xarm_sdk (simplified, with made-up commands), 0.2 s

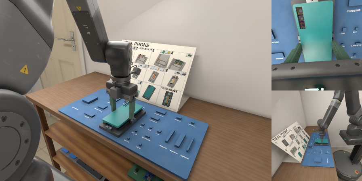R 463 59 54, 0 0 -100, -10 -100 0, 76. Camera 44 -223 384, 80 43 -43, 48 -88 1
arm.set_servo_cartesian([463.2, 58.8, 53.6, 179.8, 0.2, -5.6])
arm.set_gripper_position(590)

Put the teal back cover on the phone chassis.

arm.set_servo_cartesian([462.8, 58.5, 48.0, 179.8, 0.2, -5.6])
arm.set_gripper_position(545)
